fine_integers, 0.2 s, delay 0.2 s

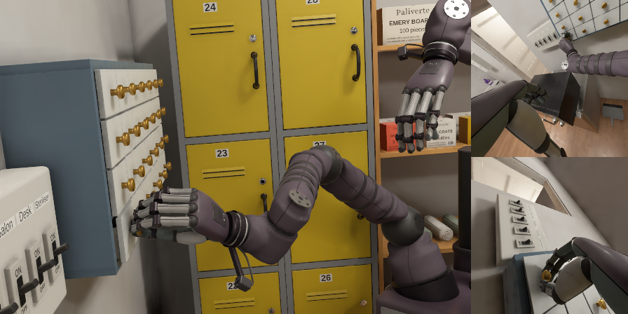R 886 -261 1316, 70 -71 0, 51 50 70, 4, tips 15 33 139, 20 56 140, 4 48 140, -12 48 136, -27 50 121. L 415 13 1404, 0 0 -100, -100 0 0, 114, tips 15 24 137, 21 -109 141, 4 -109 141, -13 -110 136, -28 -111 118. Camera 1345 416 1565, -71 -68 -17, -68 73 -8
88576,-26135,131568,11074,11121,-162,358,1541,3310,13864,2050,5574,13984,447,4761,13968,-1247,4806,13618,-2728,5044,12083,41472,1276,140417,22221,-22203,-42,11420,1505,2437,13741,2105,-10923,14063,400,-10931,14050,-1255,-10999,13594,-2806,-11108,11815

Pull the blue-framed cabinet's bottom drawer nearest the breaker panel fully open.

84132,-21518,131839,11040,11099,-163,0,1929,6555,12374,1897,3562,13086,500,3824,13394,-1247,4715,13618,-2728,4955,12083,41365,1340,140445,22224,-22206,-8,11420,1504,2437,13742,2106,-10923,14063,400,-10931,14050,-1255,-10998,13595,-2806,-11108,11815
